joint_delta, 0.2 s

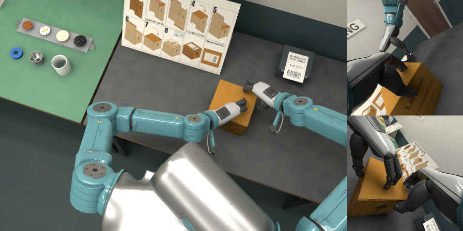R joints 109 32 -137 99 20 -3 81, 520 -91 969, 12 17 -98, 57 80 21, 62, tips 15 8 124, 21 85 126, 4 85 125. L joints 50 25 -79 113 2 -58 59, 446 -45 947, 31 -22 -92, -75 54 -39, 66, tips 15 -6 125, 21 -87 126, 4 -88 125. Torso joints 370. Base. Camera 12 24 2102, 30 11 -95, 32 -95 0

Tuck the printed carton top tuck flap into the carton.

R479514516509493475495500t500500500i500500500m500500500 L511503496491527516487499t499500500i500501500m500502500 B500500500
